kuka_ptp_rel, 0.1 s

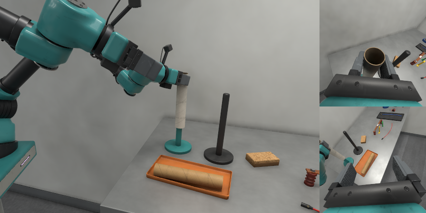R joints -4 9 113 -93 5 -108, 662 -265 1259, 85 16 -50, 18 -98 0, 94. L joints -20 45 90 -112 63 -58, 816 94 1159, 82 51 -28, 53 -85 0, 41. Camera 640 -771 1334, 10 94 -32, 100 -9 3

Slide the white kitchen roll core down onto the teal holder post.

L: PTP_REL {A1 0.65, A2 1.07, A3 0.94, A4 -1.50, A5 0.46, A6 2.24}
L: GRIP(35.9)
